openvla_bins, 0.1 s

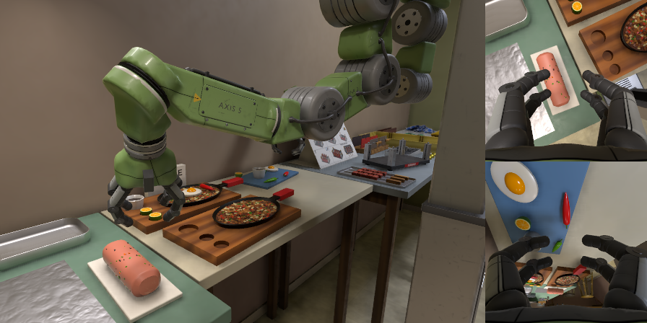R 181 -29 1248, -14 98 -12, 94 9 -34, 44, tips 18 -30 131, 18 30 131, -18 30 130, -18 -30 131. L -174 88 547, -19 73 66, 93 -7 35, 49, tips 18 33 147, 18 -33 147, -18 -33 147, -18 33 146. Base. Camera 365, 1 -97 -23

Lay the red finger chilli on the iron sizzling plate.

128 130 128 128 128 128 88 128 128 128 128 128 128 128 128 128 128 128 128 128 128 128 128 128 128 100 128 128 128 128 128 128 128 128 128 128 128 128 128 128 128
